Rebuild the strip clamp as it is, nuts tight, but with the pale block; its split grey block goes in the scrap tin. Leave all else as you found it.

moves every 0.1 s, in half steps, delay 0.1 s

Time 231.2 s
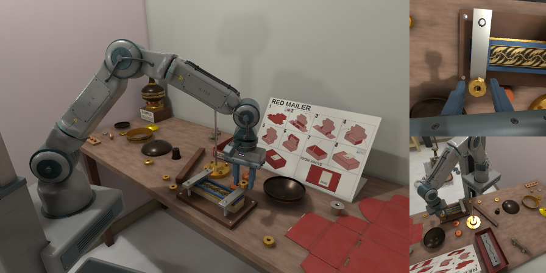C524 R528615417500600500416500554037e448521430

R500500500500388500500
R501498498500388500500
R499498502502390501500
R500500500502390501500
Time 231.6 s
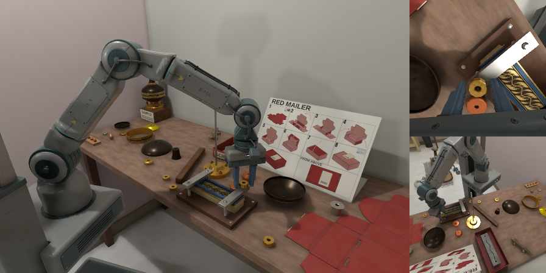C524 R528615417500600500402500479037e448520424

R500500500502390501500e497498466
R498500499500388500500
R500500500500388500500
R499500502502388501500
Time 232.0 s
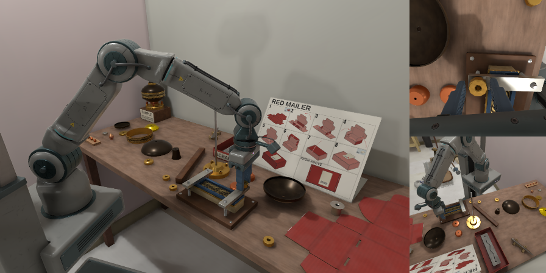C524 R528615417500600500452500412037e448520418

R499500502502390501500
R499500498502390501500
R500500500500390500500e499506466
R500500500500388500500
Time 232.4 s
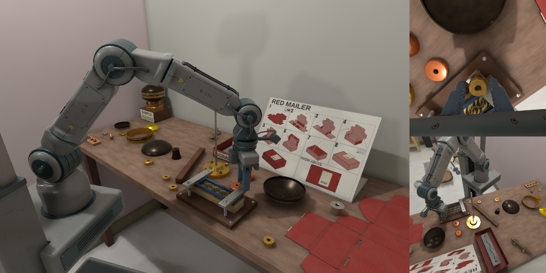C524 R527615417500600500527500404037e447520413

R500500500500388500500
R500500500502390501500
R500500500502390501500
R500500500502390501500
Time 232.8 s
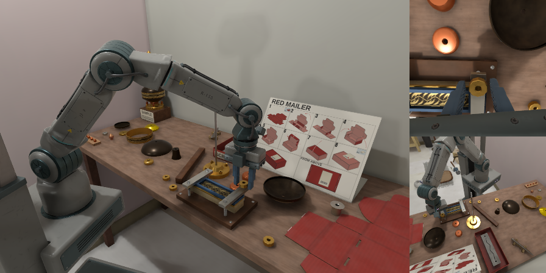C524 R528615417500600500587500450037e447522407

R500500500500396500500
R500500500500432500500
R498500499500470500500
hold
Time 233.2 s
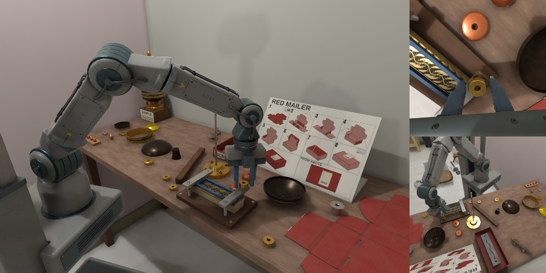C524 R528615417500600500599500511037e448523402

hold
hold
R500500500500502500463
hold
hold
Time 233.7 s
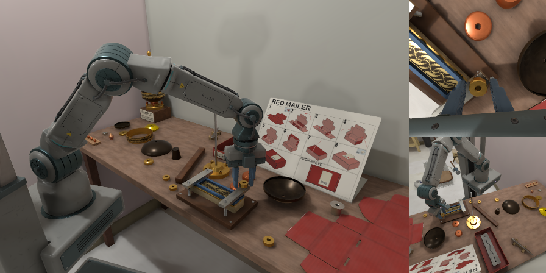C524 R528615417500600500599500517027e447523402

hold
R499500502500522500500e500500500
R499500502500564500500
R499500502500598500500
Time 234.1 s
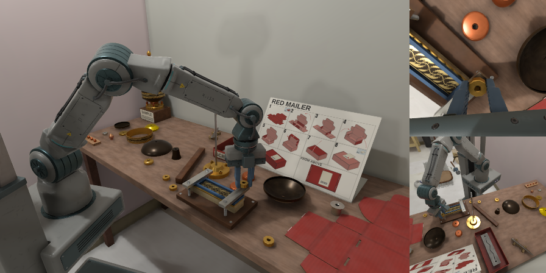C524 R528615417500600500600500507026e447523402

R500500500498610499500
R500500500498610499500
R500500500498610499500
R500500500498612499500e501494525
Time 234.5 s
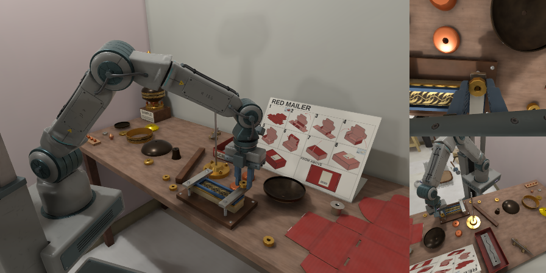C524 R528615417500600500583500444026e447522407

R500500500498612499500
R500500500498612499500
R500500500498610501500
R500500500498610501500
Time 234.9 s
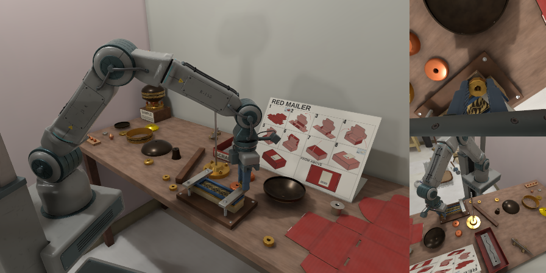C524 R528615417500600501511501401026e447521413

R500500500498610501500
R500500500498612501500
R500500500498612501500e503500528
R500500500498612501500
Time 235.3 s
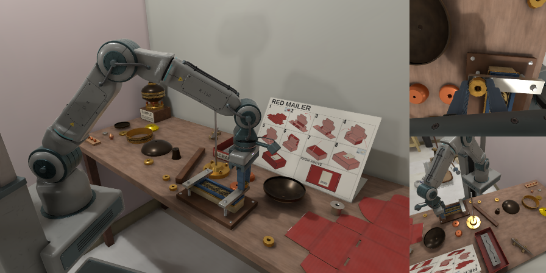C524 R528615417501600501439501421026e448520419

R500500500498610501500
R500500500498610501500
R500500500498612501500
R500500500497612503500
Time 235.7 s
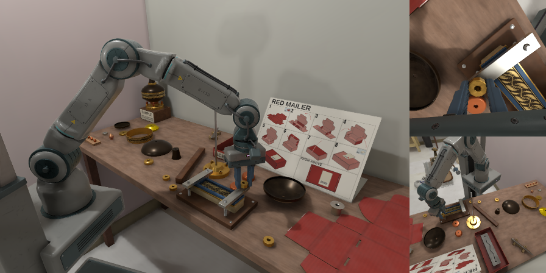C524 R528615417501600501401501486026e448520425

R500500500499612504500e506508524
R500500500499610502500
R500500500499610502500
R500500500499612502500
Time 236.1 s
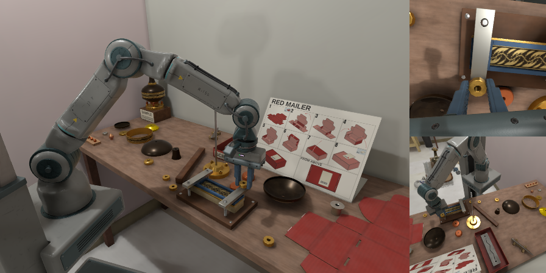C524 R528615417501600500419501559026e448521430

R500500500499612502500
R500500500499608502500
R500500500499602502500
R500500500499582502500e503508518
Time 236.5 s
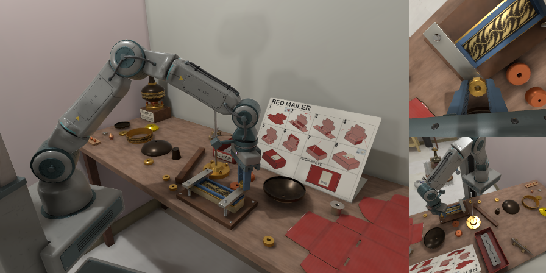C524 R528615417501600500483500598026e449523437

R500500500499550502500
R500500500499522502511
hold
hold
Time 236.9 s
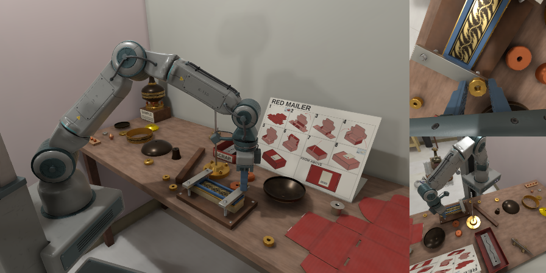C524 R528615417500600500514500599037e449524439

R498500499
R498500499500476500500
R498500499500434500500
R500500500500400500500
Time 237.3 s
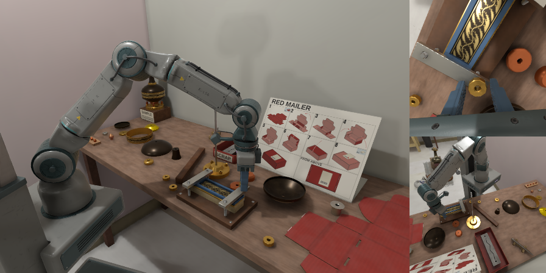C524 R528615417500600500504500600037e450524439

R500500500502386501500
R500500500502384501500
R500500500502386501500
R499498502502386501500e495492465
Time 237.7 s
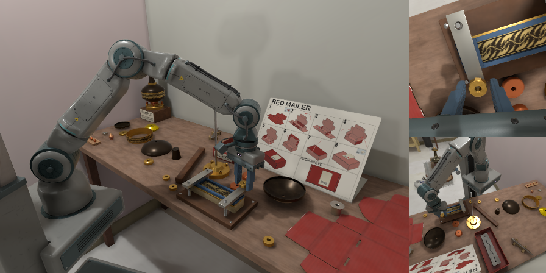C524 R528615417500600500432500574037e449522434

R500498500502386501500
R499500498500384500500
R500502500500384500500
R499500502502384501500
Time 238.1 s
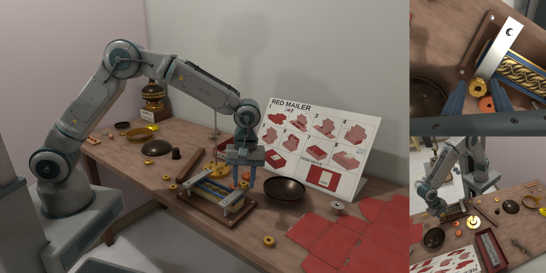C524 R528615417500600500400500503037e448521427

R500498500502386501500
R500498500502386501500e496498463
R500500500502386501500
R500500500502384501500
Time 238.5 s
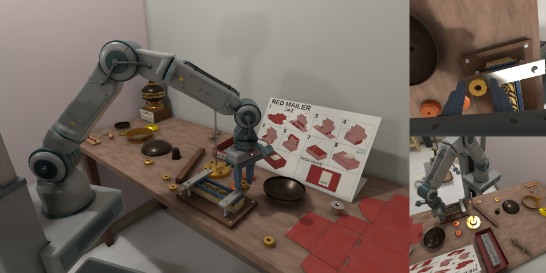C524 R528615417500600500428500430037e448520422

R500500500502384501500
R499500502500386500500
R500500500500386500500
R499500502502386501500
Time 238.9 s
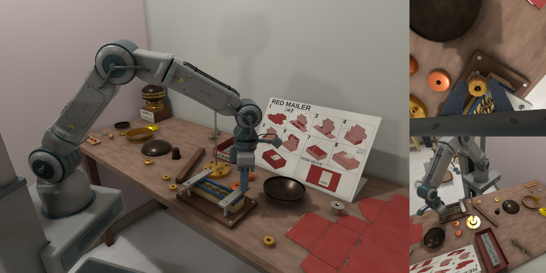C524 R528615417500600500500500400037e448521415

R498500499502386501500e498504462
R499500498502384501500
R500500500500384500500
R502500501500410500500
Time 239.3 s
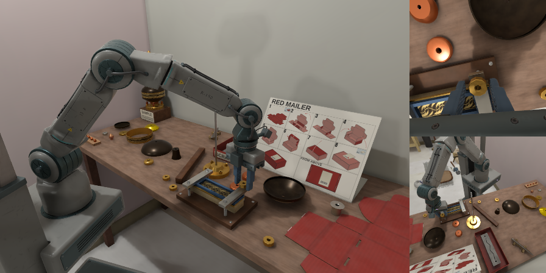C524 R528615417500600500572500430037e447521409

R499500502500452500500
hold
hold
R500500500
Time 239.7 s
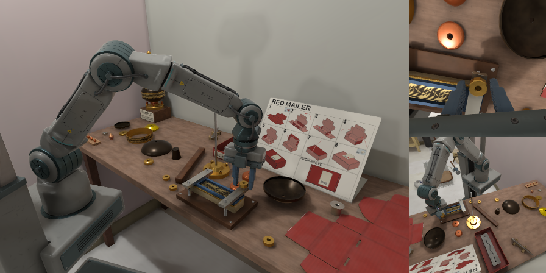C524 R528615417500600500590500456037e447522406

hold
hold
R500500500500500500462
hold
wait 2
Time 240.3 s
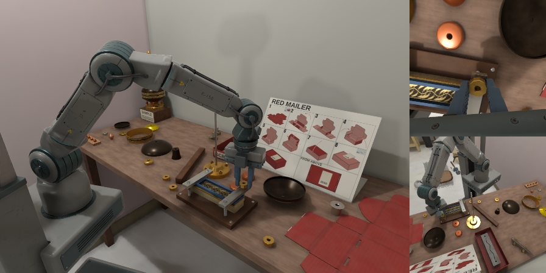C524 R528615417500600500590500456026e447522406

R500500500500524500500
R500500500500566500500
R500500500500600500500
R500500500500614500500
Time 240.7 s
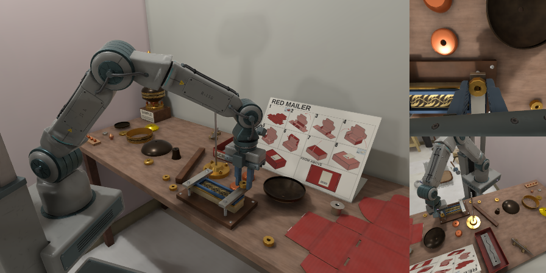C524 R528615417500600500574500432026e448522408

R500500500500616500500e501496525
R500500500498616499500
R500500500498614499500
R500500500498614499500
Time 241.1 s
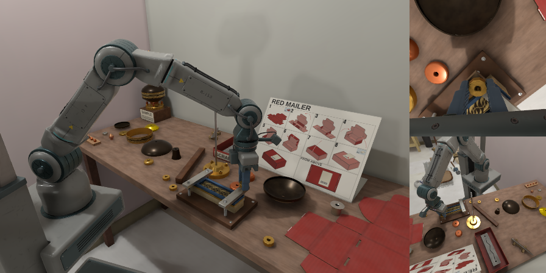C524 R528615417500600500513500401026e448521413

R500500500498614499500
R500500500498616501500
R500500500498616501500e503500528
R500500500498616501500
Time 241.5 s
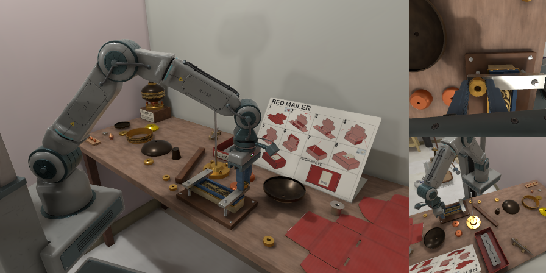C524 R528615417500600501430501428026e448520420

R500500500498614501500
R500500500498614501500
R500500500498614501500
R500500500497616503500e504508528
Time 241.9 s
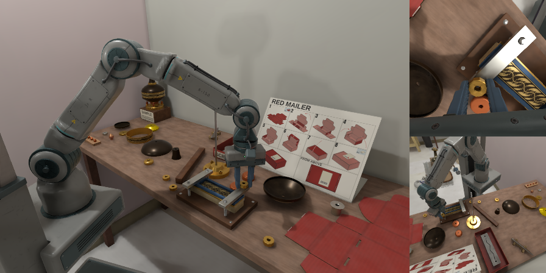C524 R528616417501600501400501500026e448520426

R500500500497616503500
R500500500499616502500
R500500500499614502500
R500500500499614502500
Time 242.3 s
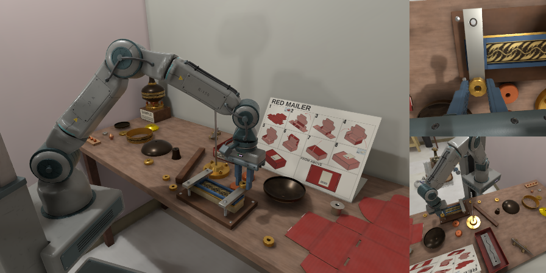C524 R528616417501600500431500572026e448521431

R500500500499612502500
R500500500499606502500
R500500500499584502500
R500500500499552502500
